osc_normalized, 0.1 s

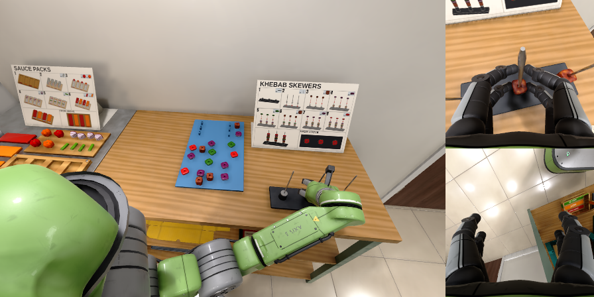R 369 -439 759, 0 0 -100, 0 100 0, 126, tips 18 -74 147, 18 74 147, -18 74 147, -18 -74 147. L 578 -69 930, 69 12 -71, 17 -99 0, 7, tips 18 14 145, 18 -10 144, -18 -19 146, -18 18 146. Base. Head 29 46. Camera 103 37 1510, 61 33 -72, 48 -88 0

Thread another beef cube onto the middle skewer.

[0.000, 0.000, 0.000, 0.000, 0.000, 0.000, -1.00, 0.000, 0.000, 0.000, 0.000, 0.000, 0.000, 0.000, 0.000, 0.000, 0.000, 0.000, 0.000, -0.002, -0.004, 0.020, 0.000, 0.000, 0.000, 0.42, 0.000, 0.041, 0.000, 0.000, -0.052, 0.000, 0.000, -0.044, 0.000, 0.000, 0.050, 0.000, 0.000, 0.000, 0.000, 0.000, 0.000]
